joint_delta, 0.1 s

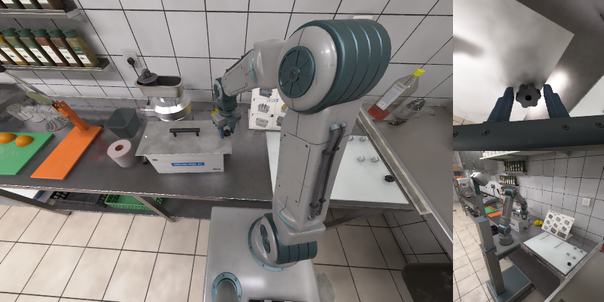R joints -11 17 15 112 -6 51 -7, 465 175 191, 0 -1 -100, 59 -81 1, 45. Torso joints 527. Base. Head 3 54. Camera -4 154 705, 58 3 -81, 5 -100 0

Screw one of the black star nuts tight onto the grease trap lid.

R543502549502481499251500 B500500500
